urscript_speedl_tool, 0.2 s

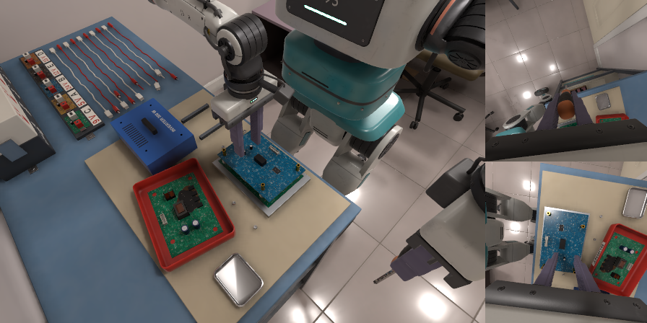R -13 499 395, 0 100 0, -74 0 -67, 40. L 196 361 95, 0 100 0, -85 0 -53, 29. Base. Camera 614, -4 82 57, 100 5 0

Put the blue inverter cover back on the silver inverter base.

speedl(in_tool([-0.207, 0.107, -0.033, 0.00, 0.00, 0.00]), a=5) # right
rq_move(175) # right
speedl(in_tool([0.000, 0.000, 0.000, 0.00, 0.00, 0.00]), a=5) # left
rq_move(255) # left
set_base([0.000, 0.000, 0.00])
